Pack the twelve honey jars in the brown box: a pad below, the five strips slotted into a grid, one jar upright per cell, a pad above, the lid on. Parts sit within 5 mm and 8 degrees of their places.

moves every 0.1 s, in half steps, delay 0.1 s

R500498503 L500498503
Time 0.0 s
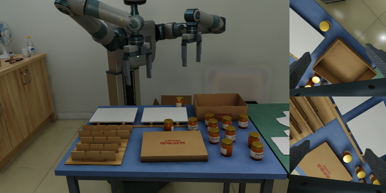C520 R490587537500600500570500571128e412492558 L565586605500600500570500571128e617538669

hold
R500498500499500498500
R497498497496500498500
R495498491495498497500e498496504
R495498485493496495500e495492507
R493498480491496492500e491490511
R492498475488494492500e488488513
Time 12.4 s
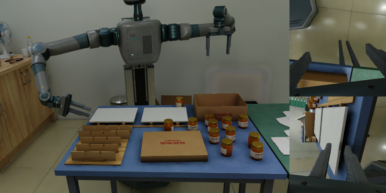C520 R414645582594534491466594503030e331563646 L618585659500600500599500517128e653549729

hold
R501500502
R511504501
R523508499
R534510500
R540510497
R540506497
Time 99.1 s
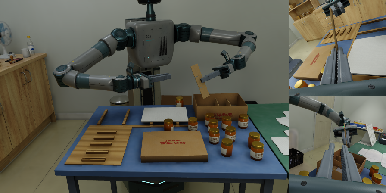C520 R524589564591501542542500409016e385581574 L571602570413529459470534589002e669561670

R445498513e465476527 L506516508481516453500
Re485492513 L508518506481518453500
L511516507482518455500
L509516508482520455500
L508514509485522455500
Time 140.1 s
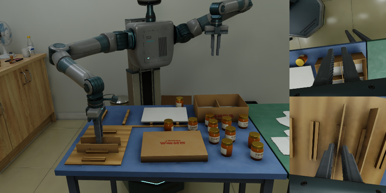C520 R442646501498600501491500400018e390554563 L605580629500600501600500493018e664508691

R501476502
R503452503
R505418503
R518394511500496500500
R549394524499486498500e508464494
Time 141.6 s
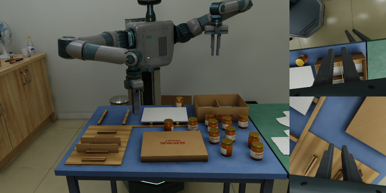C520 R490622522498600499538500408018e411544550 L605580629500600501600500493018e664507690

R637486565502460499500
R637486565502460499500
R637486565502460499500
R635488566502460499500
R637488565500460497500e627492476
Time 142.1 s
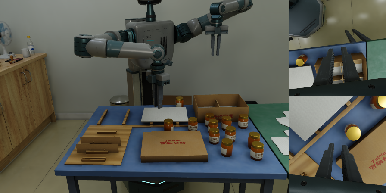C520 R517620535498600500562501421018e434542542 L605580629500600501600500493018e664507690

R637486565500460497500e635490482
R637486565500460497500e637492488
R637486565502460499500e641492496
R634488565502460499500
R634488565499460498500
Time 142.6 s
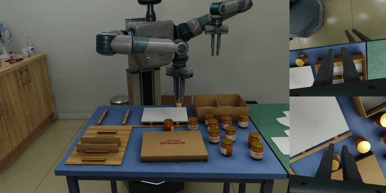C520 R545618547499600500581501441018e461540540 L605580629500600501600501493018e664508690

R634488565499462498500
R635488566500460497500
R635488563500460497500
R635488563500460497500
R634488565499460498500
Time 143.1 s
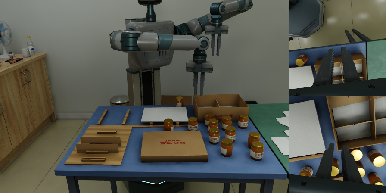C520 R572616560499600500594501465018e489540545 L605580629500600501600501493018e663508691

R634494565499462498500
R626508561500462497500
R608542553500468497500
R581568539500476497500
R546576524499486498500
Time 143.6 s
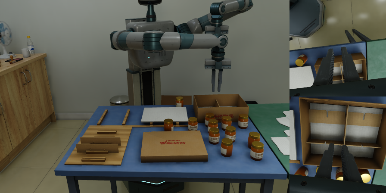C520 R596620571499600500599501489018e513545555 L605580629499600501600501493018e663507690

R522564510
R505538503
R500518503
hold
hold
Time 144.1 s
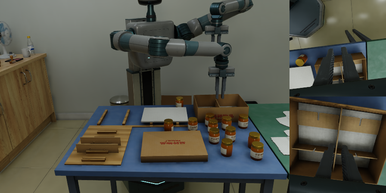C520 R599628572500600500600500492018e516550557 L605580629499600501600501493018e663507690

hold
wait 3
R494496500
hold
hold
hold
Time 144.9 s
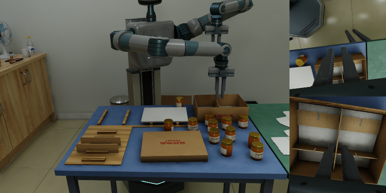C520 R598628572500600500600500491018e515550557 L605580629499600501600501493018e663507690

R496514498
R495532497
R495556497
R496572498e504540505
R497572500
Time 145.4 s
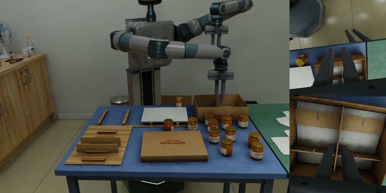C520 R598635572500600500600500491018e515554557 L605580629499600501600501493018e663507690

R497560500
R497538503
hold
hold
R498500501500498500482
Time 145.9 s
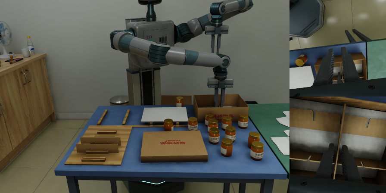C520 R598644572500600500600500492018e516558557 L605580629499600501600501493018e664507690

hold
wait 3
R496498501
hold
hold
hold
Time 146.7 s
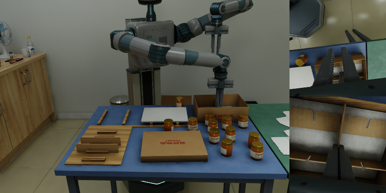C520 R598644572500600500600500492002e516558557 L605580629499600501600501493018e664507690

hold
R498488501
R498476501
R498464501
R497458500
R497454500
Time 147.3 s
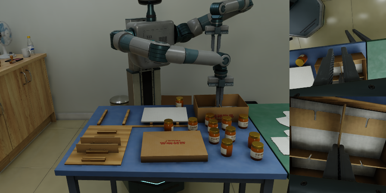C520 R598640572500600500600500492002e516556557 L605580629499600501600501493018e663507690

R498454501
R497454503
R497452503
R496436501
R494418500500502500500
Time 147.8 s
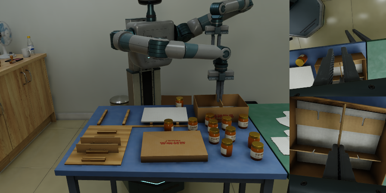C520 R598630572500600500600500492002e515550556 L605580629499600501600501493018e663507690

R482396494500506500500
R460388487500512500500
R423408474500522500500
R389442463502530499500
R366476454502538499500
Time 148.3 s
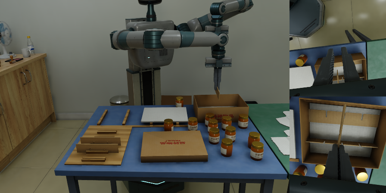C520 R589612568500600499598500483002e505539551 L605580629499600500600501493018e664507690

R358496450501540502500
R355506450501542502500
R353510451501542502500e360498462
R353512451501544502500e358500469
R352512450501542502500e357500477
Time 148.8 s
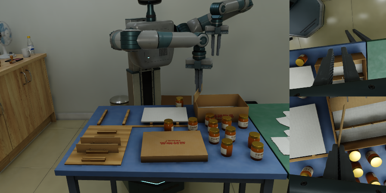C520 R561613558501600500590499456002e477538542 L605580629499600501600501493018e664507691

R352512450501542502500
R352512450501542502500
R355510450500542500500
R355510450498542501500
R355510450498542501500e358508516
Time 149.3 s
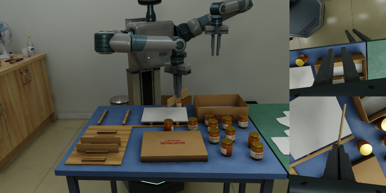C520 R533615548501600500573499432002e448539540 L605580629499600501600501493018e664508691

R355510450500544503500e359508523
R355510450501544502500e363510530
R355512450501542502500e364512537
R355512450500542500500e367512545
R355512450498542501500
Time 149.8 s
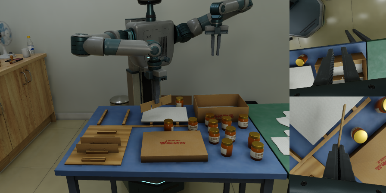C520 R504618537500600500550500414002e420541547 L605580629499600501600501493018e664507691

R355510450498542501500
R355510450500542503500
R355510450501542502500
R355510450500542500500e401514563
R355510450498542501500e411514562
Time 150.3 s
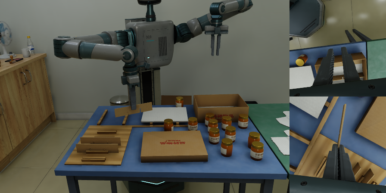C520 R476620527500600500523500403002e397545558 L605580629499600501600501493018e664507691

R355512450498542501500e417512563
R358520453498542501500e432512558
R366534454498540501500
R394566465498532501500
R427592476498522501500
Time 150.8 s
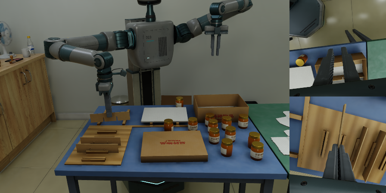C520 R449626517500600500496500400002e382548570 L605580629500600501600501493018e663508691

R458596488
R483578496
R494546500
hold
R500506503
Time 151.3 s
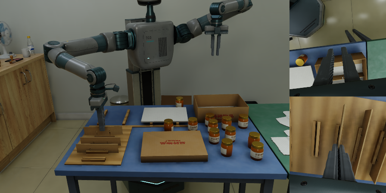C520 R443640515500600500491500400002e382552570 L605580629500600501600500493018e663508691

hold
hold
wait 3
R505496503
hold
hold
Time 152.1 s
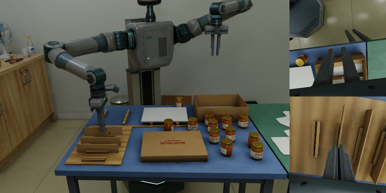C520 R444641516500600500491500400002e382552570 L605580629500600501600500493018e663508691

hold
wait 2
R500502503501500502500
R498508501
R498512501501500504500
R498510501
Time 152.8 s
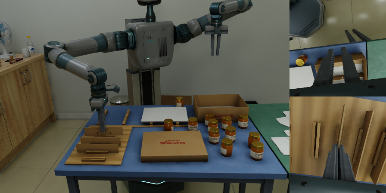C520 R444641516499600500491500400002e382552570 L605580629500600501600500493018e663508691

R500508503
hold
R501502504
R501504504
R501508504
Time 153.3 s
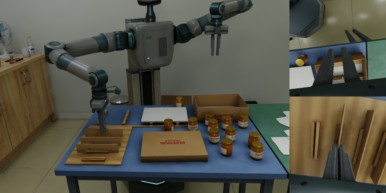C520 R444643516498600500491500400002e383553569 L605580629500600501600500493018e663508691

R500512503
R500498503500500500500
hold
hold
hold
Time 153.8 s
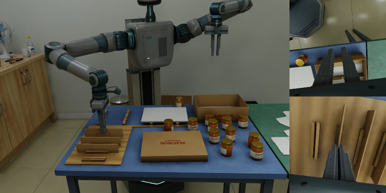C520 R444643516497600500491500400002e383553569 L605580629500600501600501493018e663508691

hold
hold
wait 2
R500500503
hold
R501500504
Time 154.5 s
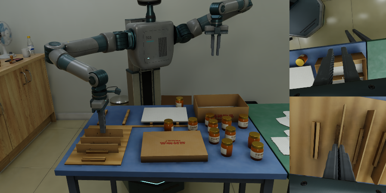C520 R444643516498600500491500400002e383553569 L605580629500600501600500493018e663508691

R500502503
R500504503
R500508503
R501510502
R501512502
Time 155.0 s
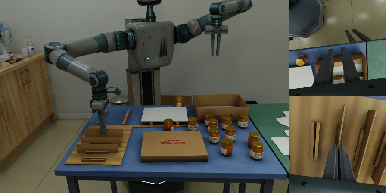C520 R444644516498600500491499400002e383553569 L605580629500600501600500493018e663508691

R500510503
hold
hold
hold
hold
R501498502503500500516
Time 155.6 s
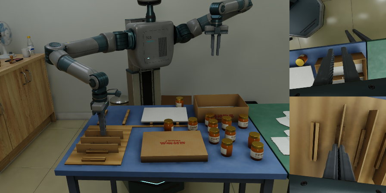C520 R444646516498600500491499400002e383554569 L605580629500600501600500493018e663508691

hold
hold
R501498502500500500500
R500496503
R500484503 L499502498500496500500
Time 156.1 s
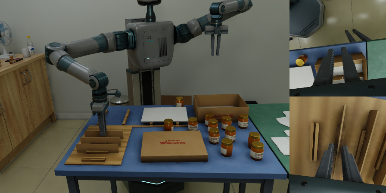C520 R444646516497600501491501400018e384554568 L605580629500600501600501493018e663508691

R500464503 L495508491500488500504
R500430500 L490520479500476500500
R500400500 L486530468500464500507
R500396503 L482536460500456500500
R500410503 L479540454499450498503e484484438
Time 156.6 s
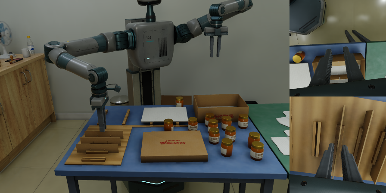C520 R444635516498600500491500400018e382551570 L603583625500600501600500506027e662507684

R500442503 L480542452499448498500e481484435
R500468503 L478542450499448498503e480486433
L480544452498448501500e478490434
L480544452498448501503e480496433
L480542452497448500500
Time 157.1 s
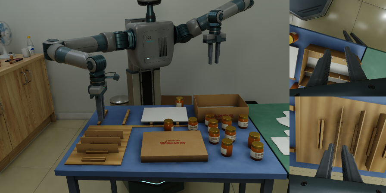C520 R444626516498600501491500400018e381549571 L599592615500600501592500540036e658504671

L478544453499448498504
L477542451499448498500
L477544451498448501503
L478542450498446501500e474504436
L480544452498446501503
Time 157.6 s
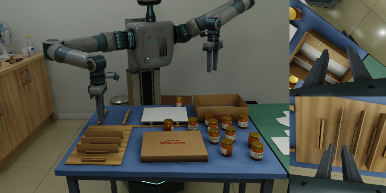C520 R444626516497600501491500400018e381549571 L595600605500600501571499570043e654505658

L480542452497448500500
L480542452499448498504
L480544452499448498500
L480544452497448500503
L480550452497448500500e468518438
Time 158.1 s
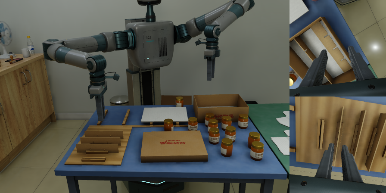C520 R444626516497600501491500400018e381549571 L591609595500600501542499591053e648506645

L478556453498448501500e464520436
L482578457500452500500e468536432
L483598465498462501500e487576435
L490600479497474500500e501588449
L497584490497486500503
